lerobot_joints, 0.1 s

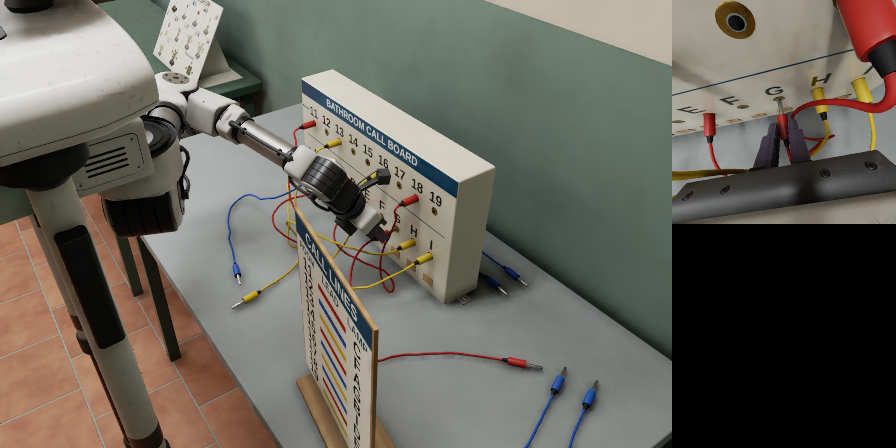R joints -66 90 105 137 -44 -71 -80, 684 -10 104, 57 0 -82, -2 -100 -1, 14. Torso joints 687. Base. Camera 58 -789 885, 44 66 -60, 82 -57 -2
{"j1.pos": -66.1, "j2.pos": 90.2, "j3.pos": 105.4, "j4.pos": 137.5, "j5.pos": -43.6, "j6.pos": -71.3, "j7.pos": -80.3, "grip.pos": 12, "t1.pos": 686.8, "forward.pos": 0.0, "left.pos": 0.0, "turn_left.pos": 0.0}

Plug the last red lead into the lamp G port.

{"j1.pos": -65.0, "j2.pos": 90.8, "j3.pos": 105.1, "j4.pos": 135.4, "j5.pos": -44.5, "j6.pos": -69.9, "j7.pos": -79.7, "grip.pos": 0, "t1.pos": 685.5, "forward.pos": 0.0, "left.pos": 0.2, "turn_left.pos": 0.0}
